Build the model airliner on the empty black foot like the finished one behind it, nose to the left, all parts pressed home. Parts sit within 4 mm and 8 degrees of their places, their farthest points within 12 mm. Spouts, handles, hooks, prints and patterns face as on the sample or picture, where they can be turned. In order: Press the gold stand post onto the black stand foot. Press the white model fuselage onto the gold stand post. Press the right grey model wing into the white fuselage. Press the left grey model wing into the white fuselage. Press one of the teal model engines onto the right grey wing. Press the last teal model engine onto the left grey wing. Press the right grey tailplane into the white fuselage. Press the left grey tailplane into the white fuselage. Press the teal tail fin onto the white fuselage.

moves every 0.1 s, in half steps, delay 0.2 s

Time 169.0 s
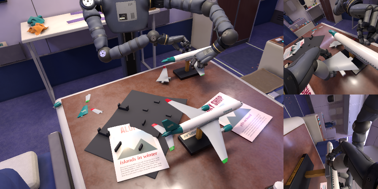C539 R558648533562564455577462551003t515538624i523554627m506556625r490540566l479539559e434648538 L568653497495596527599501515038t514481624i524424625m506432626r490457556l478458551e592596561

Ri501505500 Li499509498
Ri501504500
Ri501504500
Ri501504500 L498500504502498501500
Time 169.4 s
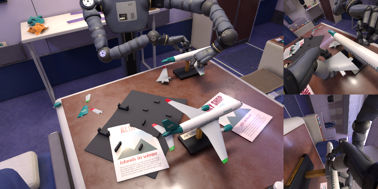C539 R558648533562564455577462551003t515538624i523554627m506556625r490540566l479539559e434648538 L568653498495596527599500515039t515481624i524424625m506432626r490457556l478458551e592596562

Ri501504500 L497500505504498502500
Ri501505500 L497500505504498502500
Ri501505500 L496500504504498500500
Ri501505500 L496500507
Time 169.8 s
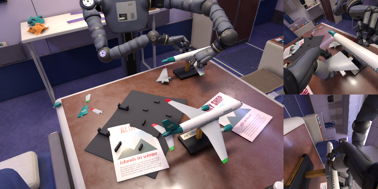C539 R558648533562564455577462551003t515538624i524554627m506556625r490540566l479539559e434648538 L568653498495596528599501516038t515481624i524424625m506432626r490457556l478458551e592596562

Ri501504500 L496500507
R499500497i501504500e499492493 L496500507
R501500494i501504500e496486485 L496498507
R501502489i501505500e497484483 L497498505
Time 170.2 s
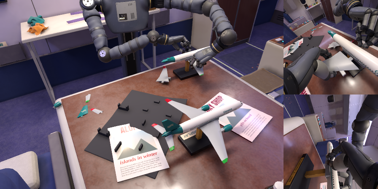C539 R558648533562564455577462551003t515538624i524554627m506556625r490540566l479539559e434648538 L567653500494595530599501517038t515481624i524424625m506432626r490457556l478458551e593596563

R501502489i501505500e497486483 L497500505
R501500494i501505500e499490488
Ri501504500
Ri501504500
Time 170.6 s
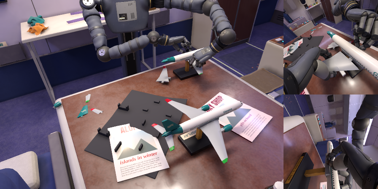C539 R558648531562564455577462551003t515538624i524554627m506556625r490540566l479539559e434645535 L566653501494595530599500517038t515481624i524424625m506432626r490457556l478458551e593596564

Ri501504500
Ri501504500 Lt503487498i499510499m500503499
Ri501505500 L499500502t503483497i499512499m500505498
Ri501505500m500500501 L498500504t503482497i499512498
R501500498i501505500 L497498505t503482497i499513498
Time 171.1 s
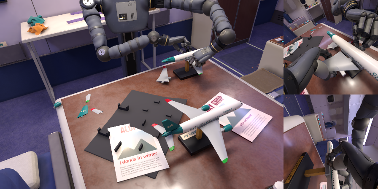C539 R558648531562564455577462551003t515538624i524554627m506556625r490540566l479539559e434645534 L566653501494595530599501517038t515481624i524424625m506433626r490457556l478458551e594596564

R500500496i501504500e499488488 L496498507500498500500i499514498
R502500492i501504500e498480481 L496500507500494500500m499504499
R502502487i501504500e498480481 L499500506500492500500t503481496
R503502486i501504500e499482484 L501500507500490500500t506478495i498515497m499506498
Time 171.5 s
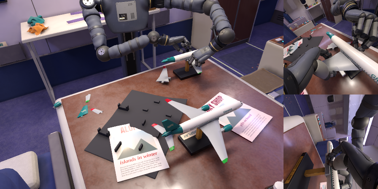C539 R558648531562564455577462551003t515538624i524554627m506556625r490540566l479539559e434644534 L566653502494595529598501518036t514480624i524424625m507434625r490457556l478458551e594596566

R503502486i501505500e500484487 L498500508500490500500t508476494i498516496m500508497
R503504486i501505500e500488491 L497502510502490501500t509475494i498517496
Ri501505500m500500501 L499502511502490501500t511475494
Ri500504500 L498502513502490501500
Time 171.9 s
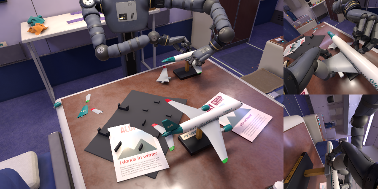C539 R559648531563564456576461552003t515538624i524554627m507556625r490540566l479539559e433640530 L566653503492596528597501525035t510479624i524425625m506434625r490457556l478458551e596596569

Ri500504500 L498502513500492500500t514475494
Rt500500501i501504500 L498502513502494501500
Ri501504500 L497500510502494501500t516475494
Ri501505500
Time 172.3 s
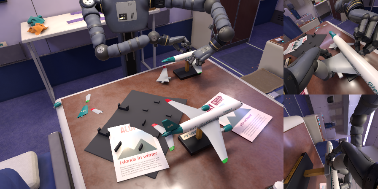C539 R559648531563564456576461552002t516538624i523554627m507556625r490540566l479539559e433640530 L566653504491596528595501530034t508479623i523426625m506433625r490457556l478458551e597596571

Rt499500500i501505500 Lt518475494m499509498
Rt498500500i501505500m499500502
Ri501504500
Rt498499500i501504500 Lt519474494m500509497
Ri501504500m499501502
Ri501504500
R502504487i501505500 L497500505
R501502489i501505500m499501501e500490491 L498500504
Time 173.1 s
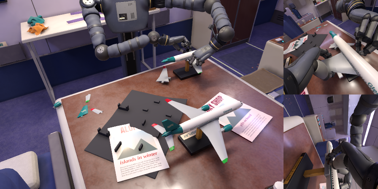C539 R559648531563564456576461552002t515538625i524554627m506555625r490540566l479539559e433640530 L566653504490596528595501532035t508479623i523426625m506433625r490457556l478458551e598596572

R500500496t499499499i501505500e499486488 L498500499500498500500
R499500502500500500500t499500499i501504500m499502501e498488490 L499498497
R497498505i501504500e497490492 L498498499500498500500
R496498507t501500500i501504500e499490493
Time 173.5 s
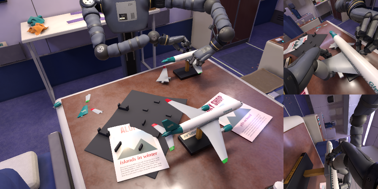C539 R558648531562564456576461552003t514537624i524554627m506555626r490540566l479539559e433639529 L566653503490596528595501531035t511479624i524426625m506433625r490457556l478458551e597596571

Ri501505500
Ri501505500m501500500
Ri501505500m501499499
Ri501504500
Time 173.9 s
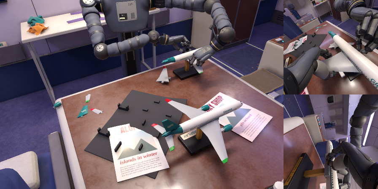C539 R558648532563564456576461552003t515537624i524554627m506557626r490540566l479539559e432637528 L566653503490596528595501530035t514480624i524426625m507435625r490457556l478458551e597596571

Ri501504500
R499498502i501504500
Ri501504500
R499496502i501505500
Ri501505500 Lt514473493i497516497
R497498501i501505500
Ri501504500
Ri501504500
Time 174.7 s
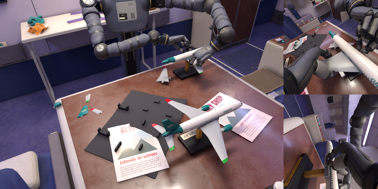C539 R558647533563564456576461552003t515537624i524554627m506556625r490540566l479539559e433637528 L566653503490596528595501530035t515480624i524426625m507435625r490457556l478458551e597596571

Ri501504500
Ri501504500
R499500497i501505500e499490493 L495498502
R500498496i501505500e499484488 L494498504500494500500
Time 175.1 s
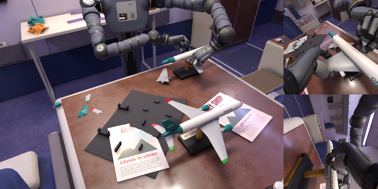C539 R558647533563564456576461552003t515537624i524554627m506556625r490540566l479539559e432637528 L566653503490596528595501530034t516480624i524427625m507435625r490457556l478458551e597596571

R500498491i501505500e500482487 L492500507503492499500
R499500488i500504500e498482486 L492500512
R499500484i500504500e498480486 L491500513503492499500
R500500482i501504500e500480487 L490500515
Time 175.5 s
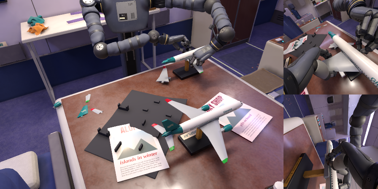C539 R559647533563564456576461552003t515537624i524555627m506555625r490540566l479539559e432634526 L566653504490595528595501531035t515480624i523427625m506435624r490457556l478458551e598596572

R501500480i501504500e501482489 L489502517504494500500t504474493i500512497m500509496
Ri501505500e500486491
R501500480t499500501i501505500m499499501
Ri501505500 L496500513
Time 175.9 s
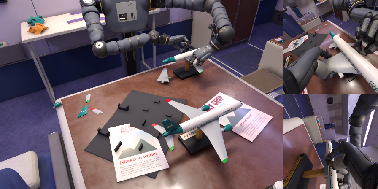C539 R559647532563564457575461553003t516538624i523554627m507557625r490540566l479539559e432631523 L566653505489595528594500534034t510480624i522427625m506435624r490457556l478458551e598596573

Ri501504500m499498501
Rt497498501i501504500
Ri501504500m499497500
Rt496497500i501504500m498496499
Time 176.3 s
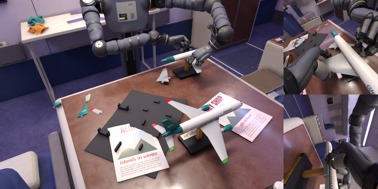C539 R559647532564564457575460553002t517540624i523554627m507558626r490540566l479539559e432630523 L565653505489595529594500535033t505478622i523426625m507433624r490457556l478458551e598596574

R500502482i501505500 L498500508
R500500487t495496500i501505500m498495499 L498500504
R499500493500502500500i501505500m499495499 L497500501
R499498502t496496500i501504500 L498498499
R497498505i501504500m500496499 L499498497
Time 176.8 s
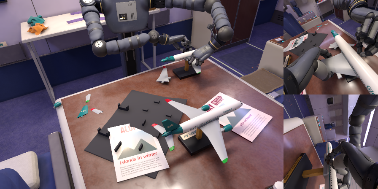C539 R558647532563564457575461553002t516539624i524554627m506558626r490540566l479539559e432630523 L565653505489595529594500535033t505477622i523426625m507433624r490457556l478458551e598596573

R497498510500500500500i501504500m500497499
R497496510i501505500m501501500 Lt509477495i498513498
Rt502502500i501505500m501503500 L497498501
Ri501505500
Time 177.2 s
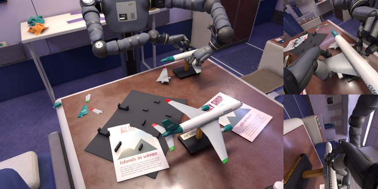C539 R558646533563564457575460552003t512535624i524554627m505553625r490540566l479539559e432631523 L565653505489595530594500534033t508478623i524426625m508433624r490457556l478458551e598596572

Ri501504500
Rt501501500i501504500
R500498500i501504500
R501498498i501504500 L496500503
R500500496i501504500 L497500505500496500500
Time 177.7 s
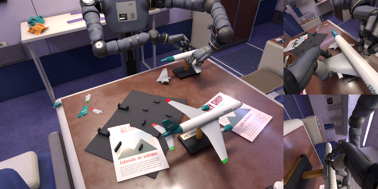C539 R558646534564564457575460553003t514537624i524554627m506556625r490540566l479539559e432631523 L565653505489595530594500534033t507478623i524427625m508434624r490457556l478458551e598596573

R499500493i501505500 L497498510t508476495i499512498
R500500491i501505500 L496500512500496500500
R501498489i501505500 L496500513501496498500
R501500489i501504500 L496502516501496498500
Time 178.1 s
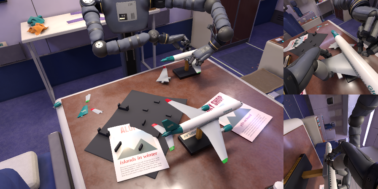C539 R558646533564564457575460553002t515538624i524554627m506556625r490540566l479539559e432630523 L565653505489595529594500535033t506478623i524427625m507434624r490457556l478458551e598596574

R501500489i501504500 L496504518503496499500
R501502489t496499501i501504500 L495504520
Rt495498501i501505500 L496504518502498501500
Rt493498501i501505500m500499501 L498506517
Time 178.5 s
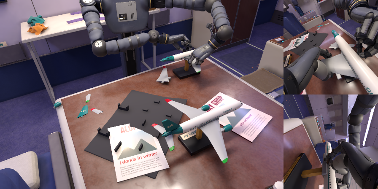C539 R558646532564564458575460553001t519539624i524554627m506556625r490540566l479539559e432629522 L565653506489595529593499538032t503478622i523427625m507434624r490457556l478458551e599596575

R504504488i501505500
Rt491496500i501504500
Rt490496500i500504500
Ri500504500
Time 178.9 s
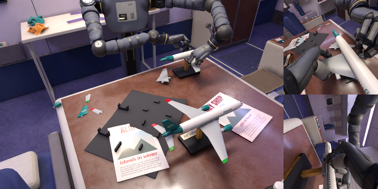C539 R558645532564564458575460553001t519540625i524554627m507556625r490540566l479539559e432629522 L564652506488595529592500539032t501477622i523427625m507433624r490457556l478458551e600596576

Rt489496500i501504500
Rt488496500i501505500
R503504490t487496500i501505500 L499504515
R502502492t486496500i501505500 L498504513
R500500496t486496500i501504500m499500501 L499502506
R498496499500500500500t486496500i501504500 L497500501500500500500
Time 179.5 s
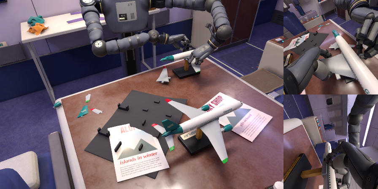C539 R558646533564564458575460553002t518539624i523554627m506556625r490540566l479539559e432629522 L564652506488595529592500539032t501477622i523427625m507433624r490457556l478458551e600596576

R497494501t486496499i501504500 L498498499
R496492503i501505500 L497498496
R497492501i501505500m501500499 L496496496
Ri501505500
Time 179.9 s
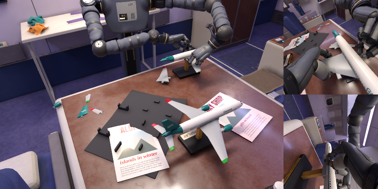C539 R558645534564565459575460553003t512537624i524554627m505556626r490540566l479539559e432630522 L565653506489595529592499538033t504477622i524427625m507433624r490457556l478458551e599596575

Rt500498500i501504500
Rt502498501i501504500
Rt504498501i501504500
R497496501t505491501i500507499m500507500 Lt505488498i499506499m499505499
R497494505t506489501m500508500 Lt500499500i500499500m500500501
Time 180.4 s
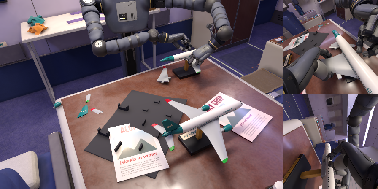C539 R558645534564564458575460553003t506537623i524554627m506556625r490540566l479539559e432630522 L564653505489595529593499538033t504478623i524427625m508433624r490457556l478458551e599596574

R496486509t506490501i500507498 Lt500501500i500498500m500499500
R493478514503502499500t504498500 L498494499t501502500i500497500m500498499
R488478514506506496500t502503500e496500500 L498494499t501502500i500496500m500496499
R484490514513510495500e489510504 Lt504506501i500493500m500488500r500501502l500501501
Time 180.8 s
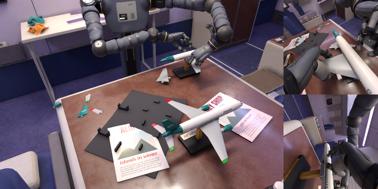C539 R557643535564565458575460553021t513526625i524561625m506563625r490540566l479539559e432629522 L564653505489595529592499538038t503481623i524425625m508432625r490457556l478458551e599596574

R480504513519514494500e484528514 L499490497t509512501i500491500m499481500r500502504l501503503
R478518513526518493500e481558533 L499486497t512512501m499482500r500501503l500501504
R476526513529522492500e479576552 L502482496t513510501m499493500r500501506l500501503
R476530513529524490500e480582564 L503478495t510505500m499501500l500499504
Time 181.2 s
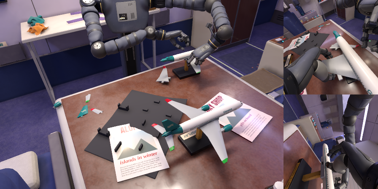C539 R554642537563567460577452541019t515530624i524563625m506564625r490540566l479539559e430632524 L564651505488595529592500539059t508490623i524417625m507417625r490459559l478460553e599595574

R477530511529524490500e479578570 L504472493t504500500r500501505l501501504
R474532512529524492500 L503470490t498496500r500500502l501501504
R474530512529522492500 L503472490t496495500r500500502
R476530513529522490500 L504474493
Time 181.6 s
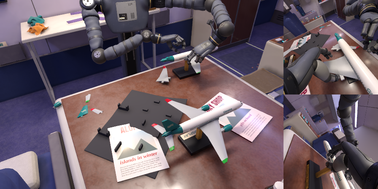C539 R549648540561571465579440515018t515530624i524563625m506564625r490540566l479539559e425649536 L565646503488595529592500539067t519496624i524415625m506414625r490460565l479461558e599594574

R477530511529524490500 L503478495
R477532511529524492500 L502484496
R476530508529524492500 L501492498
R476528504529522492500
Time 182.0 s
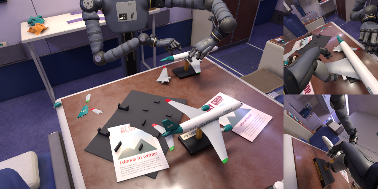C539 R543655543560574471575435488018t515530624i524563625m506564625r490540566l479539559e421662553 L565641502488595529592500539063t515492624i524415625m506415625r490460566l479461559e598592572

R478524496529522490500
R479522483529524490500
R479518474529524492500
R481514466529524492500
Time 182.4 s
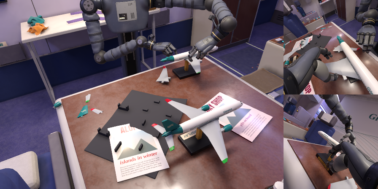C539 R538661543561576478566436462018t515530624i524563625m506564625r490540566l479539559e418668570 L565640502488595529592500539063t515492624i524415625m506415625r490460566l479461559e598592572

R482512464529522492500
R482512464530522493500e508504524
R482514464531524491500e504502506 L500498500
R483514462529524490500e501500498
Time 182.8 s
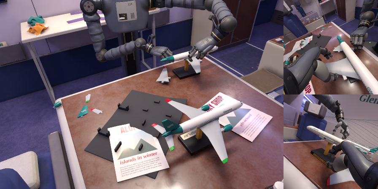C539 R534664536562577484554443438018t515530624i524563625m506564625r490540566l479539559e419670580 L565640502488595529592500539063t515492624i524415625m506415625r490460566l479461559e598592572

R485514463526522493500e500498491
R488514465521518493500e503498490 L500500500
R495516469516512495500e503498486
R503518470510508498500e500496473
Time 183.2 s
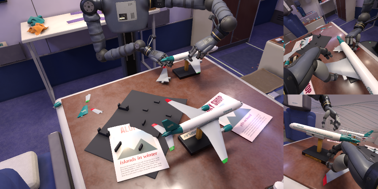C539 R531667528565576490539456419018t515530624i524563625m506564625r490540566l479539559e420670580 L565640502488595529592500539063t515492624i524415625m506415625r490460566l479461559e598592572

R507518472e499494466
R508518475
R507516481
R506510487
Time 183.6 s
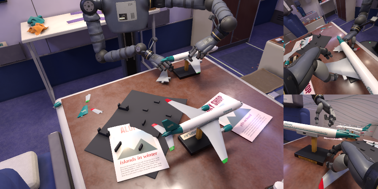C539 R532671522565575491534460415018t515530624i524563625m506564625r490540566l479539559e420670575 L565640502488595529592500539063t515492624i524415625m506415625r490460566l479461559e598592572

R504504493
hold
hold
R500500500
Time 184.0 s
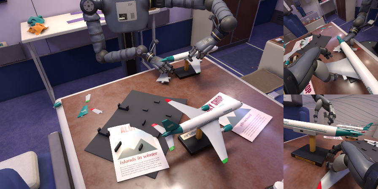C539 R533673520565575491534460415018t515530624i524563625m506564625r490540566l479539559e421669573 L565640502488595529592500539063t515492624i524415625m506415625r490460566l479461559e598592572

hold
R498500499
R494500499
R486500497
R479502494
R471502490
R465502489501500498500
